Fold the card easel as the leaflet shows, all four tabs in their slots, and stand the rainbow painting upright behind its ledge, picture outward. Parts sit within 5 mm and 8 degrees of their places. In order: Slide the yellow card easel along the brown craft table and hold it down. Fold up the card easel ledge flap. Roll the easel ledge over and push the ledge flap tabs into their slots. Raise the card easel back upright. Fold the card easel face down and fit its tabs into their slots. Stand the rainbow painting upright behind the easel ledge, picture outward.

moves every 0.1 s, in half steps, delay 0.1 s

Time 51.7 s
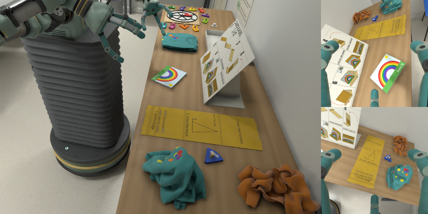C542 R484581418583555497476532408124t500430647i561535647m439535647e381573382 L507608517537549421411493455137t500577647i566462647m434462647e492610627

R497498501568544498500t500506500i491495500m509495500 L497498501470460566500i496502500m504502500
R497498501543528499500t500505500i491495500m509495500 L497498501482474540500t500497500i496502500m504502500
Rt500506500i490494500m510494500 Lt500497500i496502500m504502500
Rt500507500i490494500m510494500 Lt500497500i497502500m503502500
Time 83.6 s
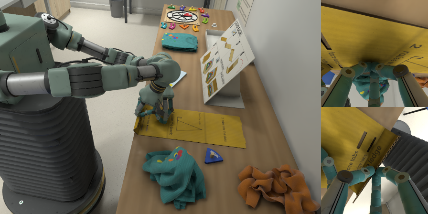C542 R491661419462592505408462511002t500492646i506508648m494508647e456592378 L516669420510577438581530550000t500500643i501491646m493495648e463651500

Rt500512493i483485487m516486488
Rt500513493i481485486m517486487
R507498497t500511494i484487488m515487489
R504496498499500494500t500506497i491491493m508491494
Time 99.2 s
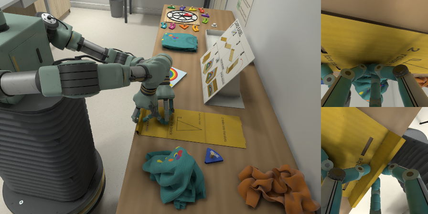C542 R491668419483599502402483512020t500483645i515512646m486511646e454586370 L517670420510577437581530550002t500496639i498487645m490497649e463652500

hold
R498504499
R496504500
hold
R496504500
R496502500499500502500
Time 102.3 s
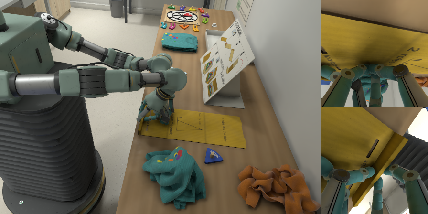C542 R494667419455589505411455510018t500491643i515516647m488516647e457603390 L517670420511577437581530550002t500497639i498487645m490497649e463652500

Rt500501500i490487495m507486495
R510492492t500502499i489486494m509485494
Rt500503499i487485493m510484493
Rt500503499i486484492m511484492
Rt500504498i485483491m512483491
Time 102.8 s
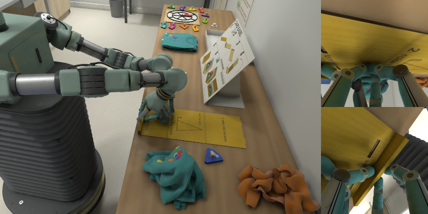C542 R495667419456589506411455510017t500493643i515517648m488516648e457603391 L517670420510577437581531550002t500497639i498487645m490497649e463652500

Rt500504498i484483490m513483490
R511492490i483482490m514482490
R513492491
R515492491
hold
Rt500503499
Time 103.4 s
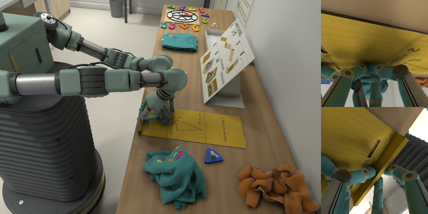C542 R495667419456589506411455510016t500494643i514516648m489516648e457604392 L517670420510577437581531550002t500497639i498487645m490497649e463652500

hold
Ri483482489m514482489
Rt500504498i482481489m516481489
Rt500505497i481480487m517480488
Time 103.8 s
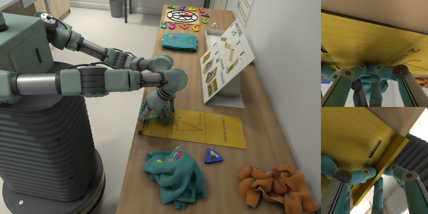C542 R495667419456590506411456510015t500494643i514517648m489516648e457604392 L517670420509577436581532550002t500497639i498487645m490497649e463651500

Rt500506497i480480487m518480487
Ri479479486m519479486
R507492488t500507496i479479485m520479485
R500494488497502498500t500505498i482480488m517480488
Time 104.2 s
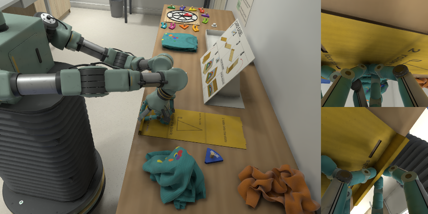C542 R495667419456590506411456510013t500495643i512516648m490516648e457604392 L517670420509577436581532550002t500497639i498487645m490497649e463651500

R495492490496502495500t500503498i484483489m516483489
R490494489495502490500t500499500i489486492m511487492e499466433
R488494493496500483500t500492502i499492497m500493497
R487496494498500480500t500490503i505496500m494497500
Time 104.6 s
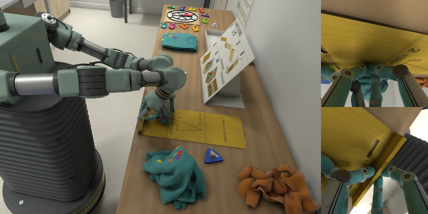C542 R494667419459591505410459511011t500491644i510513646m492513646e457600387 L517670420510576436581531550002t500497639i498487645m490497649e463652500

R489498495498500477500t500489502i508497500m491498500
R492500497497500479500t500489502i511501501m490501501
R493500500497500479500t500494500i511500500m490500500
R493500500498500480500t500495501i509500500m495500500
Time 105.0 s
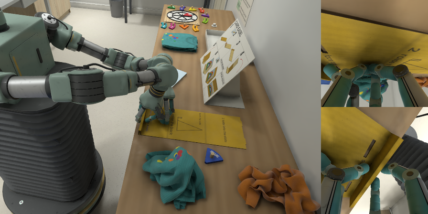C542 R493667419470595503405470512026t500479646i518512646m482512647e456595376 L517670420510577437581530550002t500497639i498487645m490497649e463652500

R493502500499500483500m499500500
R494502498500500486500t500499500i499500499m503499499
Rt500504498i491497497m508496497
Rt500509497i485494495m513493495
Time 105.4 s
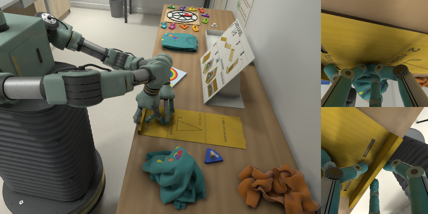C542 R492667419480598502403480512028t500478646i521511645m482510645e455592369 L517670420511577437581530550002t500497639i498487645m490497649e463652500

Rt500513495i483491492m515492492
Rt500496502i503502502m495503502
Rt500493503i509504505m490504504
Rt500492503i511504505m488505505
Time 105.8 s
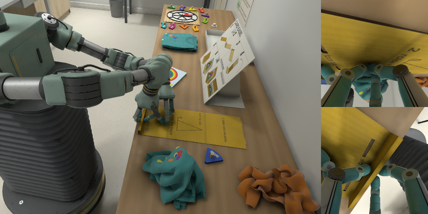C542 R492667419481598502403480512018t500481645i514509644m487509644e455593369 L517670420511577437581530550002t500497639i498487645m490497649e463652500

Rt500497501i505502502m495502502
Rt500503501i496498500m503498500 L487546499t500505505i497512497
Rt500504500m505497499 L487538499t500511506i503509499m507501495
R498500499500500500500t500505500i494497499m505497499 L486526503t500522507i515502501m495494497
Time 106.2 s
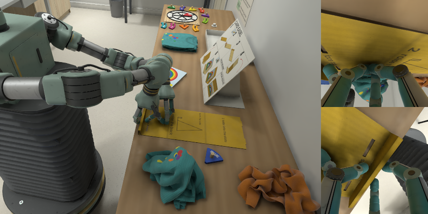C542 R492667419481598502403481512027t500480647i519511647m481511647e455592369 L517670420511577437581530550002t500496639i498487645m490497649e463652500

Rt500505500i495497500m505497500 L488506511505498508500t500526507i523497502m487490498
Rt500505500i495497500 L492484524504492509500t500526508i525496503m487490499
Rt500499500i495497500m504497500 L503470547497478517500t500529509i526495504
R499500502t500499499i494496499m505497499 L511462561488464526500t500532508i523496503e492504528
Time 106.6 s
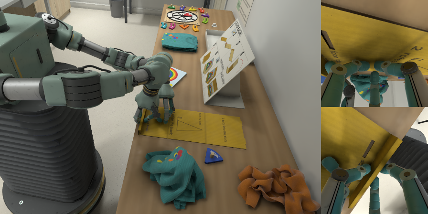C542 R492667418481598503403481512017t500484647i514509648m485509647e455592369 L516668421509578438579533552021t500511641i513485645m478488646e463651501

Ri494495499m506496499 L517462574479450537500t500528505i517498501
R499500502500502500500i494495499m501499499 L518466580474440545500t500520502i503502500
Ri494495499 L522470582471434550500t500508501i495503500
Rm501499499 L522474578469434554500t500501501
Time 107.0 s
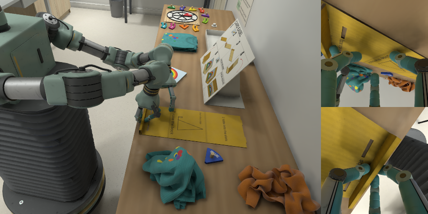C542 R492667419481598502403480512013t500482646i509507648m488507647e455592369 L519663433512572432554553566053t500541647i530484647m476487646e461652507

Rt500504498i493495495m507495497 L525478573468436555500t500492500i495501500
Rt500508496i489492491m512492494 L526482564468438555500t500488499
Rt500511495i486490489m514491492 L530488554467440557500t500489499
R498496499i488491491 L531494545465442559500t500493499
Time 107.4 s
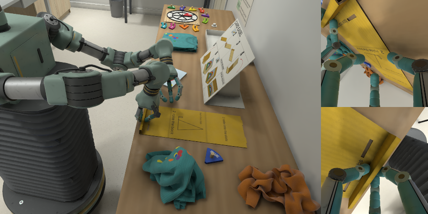C542 R492668419481598502403480513007t500482646i506506646m492506645e455592369 L523659445517563424508576565044t500533647i524486646m476487646e457657511

R499488497501500503500 L533498535463444559500
R501476498501500506500 L535504527462446561500e495516482
R504458498501500510500 L539508517461450563500
R505442496502500515500 L540514511460452564500
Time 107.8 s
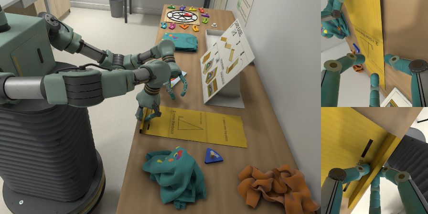C542 R493666419479598503403479513007t500483646i505505646m493506645e455592369 L530659450522553418463582543040t500528647i524486646m476487646e455660509

R507432497503500518500 L541518502460454564500
R507428497503500518500 L541522495461456565500
R506436499502500515500 L540524485462460564500
R504450498501500513500 L538522474464464558500
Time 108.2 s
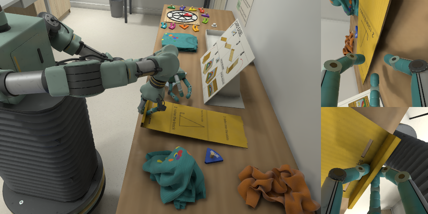C542 R494655419470595504406470512006t500483646i505505646m493506645e455588375 L537662451526542413427568510040t500528647i524486646m476487646e455662504

R501468498 L532516454473474542500
R497486498 L524510435482482529500
R494506498501500498500 L519502425491492514500
R491524499500500493500 L515498427497498505500
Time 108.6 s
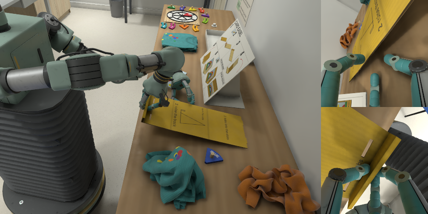C542 R495650419466594504407466512006t500483646i505505646m493506645e455586379 L543665442530534411413547489040t500528647i524486646m476487646e457662492

R487544499499500487500 L517496447500504500500
R486558500496500483500 L516498470500506500500
R484560499497502479500 L512496489
R485554502497500479500i489491492
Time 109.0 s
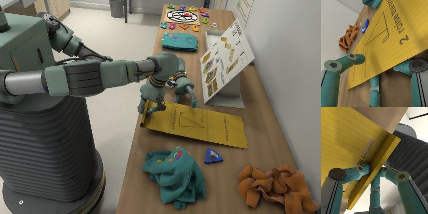C542 R494658419472596503405472512006t500483646i505505646m493506645e455588375 L546665435528534410412547491040t500528647i524486646m475487646e459659489

R487538501499500483500t500506497i495495495m504496496
R490522501500500488500t500499499i506502499m494502500
Rt500494501i514506501m487506502 Lt500499500
Rt500494501i516506501m486506502
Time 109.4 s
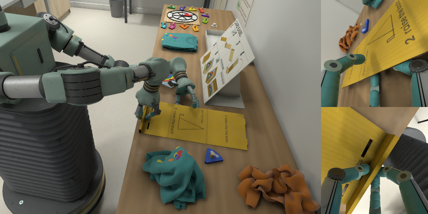C542 R493664419481598502403481513011t500481645i508507645m491507644e455590369 L546665435527534410412547491040t500529647i524486646m476487646e460657488

Rt500495501i513505501
Ri505502501
Rt500499500m499501500
Ri499500500
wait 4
